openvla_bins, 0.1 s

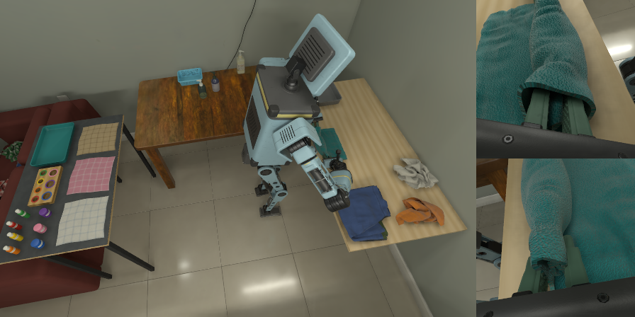R 577 -14 1643, -10 -38 92, 99 -15 5, 16. L 548 -188 1745, 15 99 -3, -89 15 42, 14. Base. Camera 2207, -4 -55 -83

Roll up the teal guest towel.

128 128 128 128 128 128 20 128 125 128 128 128 128 32 128 128 128
